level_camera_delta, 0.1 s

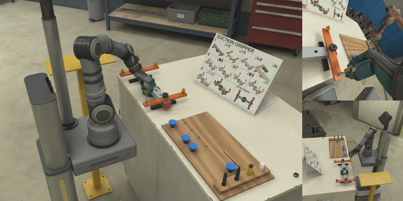R -18 855 1297, 0 100 0, 85 0 -52, 11, tips 12 27 105, 21 50 106, 6 51 105. Base. Camera 1885, 0 57 82, 100 -1 0

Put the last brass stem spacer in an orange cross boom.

R500505499500500499489t501508498i499493497m500498499 B500500500
